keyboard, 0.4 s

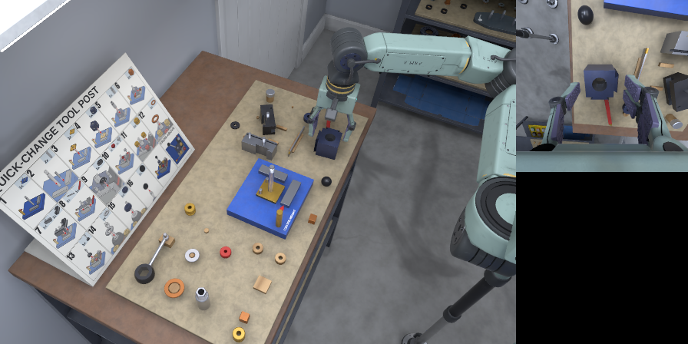R 190 820 738, -1 100 0, -94 -1 33, 73. Base. Camera 906, 1 80 60, 100 -1 0

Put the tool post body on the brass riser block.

> f15
